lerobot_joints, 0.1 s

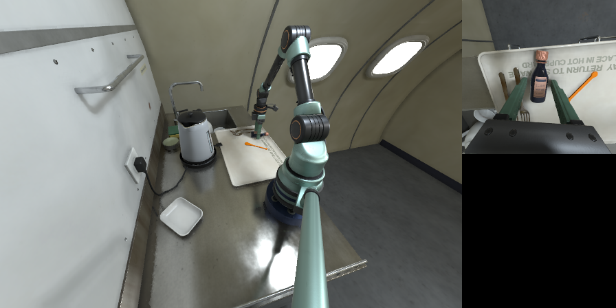R joints 51 40 101 38 -86, 274 -338 908, 1 -1 -100, -57 82 -1, 50. Camera 23 387 1400, 39 -66 -65, -86 -51 0
{"j1.pos": 50.9, "j2.pos": 40.2, "j3.pos": 101.1, "j4.pos": 37.9, "j5.pos": -85.8, "grip.pos": 63}

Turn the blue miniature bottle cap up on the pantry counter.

{"j1.pos": 50.9, "j2.pos": 40.2, "j3.pos": 101.1, "j4.pos": 37.9, "j5.pos": -85.8, "grip.pos": 39}
